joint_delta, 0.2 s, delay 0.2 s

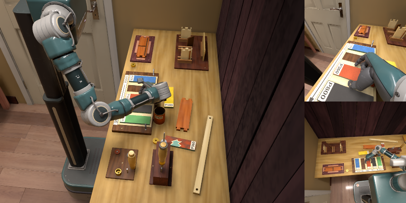R joints 27 28 -54 85 86 -79 -42, 340 -7 36, -55 0 -83, 4 100 -2, 36, tips 14 12 124, 15 81 125, 6 45 62, -10 42 56, -22 42 51. Torso joints 899. Base. Camera 483 -1003 1094, -5 67 -74, 100 8 0

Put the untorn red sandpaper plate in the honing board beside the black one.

R501503500509499498508501t500500500i500503500m500500500r500500500l501499501 B500500500
